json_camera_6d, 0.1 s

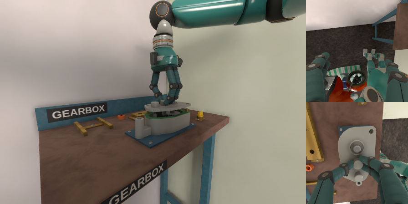R 35 -7 373, 4 99 12, 67 6 -74, 13, tips 0 -15 144, 12 13 146, -12 17 147. L -425 -184 -85, 0 99 17, 82 -9 56, 126, tips 0 75 145, 12 -74 147, -12 -74 147. Base. Head -34 10. Camera 149, 0 -99 -17
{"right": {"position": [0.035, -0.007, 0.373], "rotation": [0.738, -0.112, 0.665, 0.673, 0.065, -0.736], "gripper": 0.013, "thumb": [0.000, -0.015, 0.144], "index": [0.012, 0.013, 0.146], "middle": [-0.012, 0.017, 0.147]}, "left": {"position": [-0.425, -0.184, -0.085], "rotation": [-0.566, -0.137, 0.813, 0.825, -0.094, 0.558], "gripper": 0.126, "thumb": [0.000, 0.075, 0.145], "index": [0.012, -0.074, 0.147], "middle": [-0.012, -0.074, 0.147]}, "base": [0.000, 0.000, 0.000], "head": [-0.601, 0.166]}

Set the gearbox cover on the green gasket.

{"right": {"position": [0.035, -0.003, 0.374], "rotation": [0.739, -0.112, 0.665, 0.673, 0.065, -0.737], "gripper": 0.000, "thumb": [0.000, 0.009, 0.132], "index": [0.012, -0.005, 0.138], "middle": [-0.012, -0.007, 0.137]}, "left": {"position": [-0.425, -0.184, -0.086], "rotation": [-0.566, -0.137, 0.813, 0.825, -0.094, 0.558], "gripper": 0.126, "thumb": [0.000, 0.075, 0.145], "index": [0.012, -0.074, 0.147], "middle": [-0.012, -0.074, 0.147]}, "base": [0.000, 0.000, 0.000], "head": [-0.600, 0.166]}
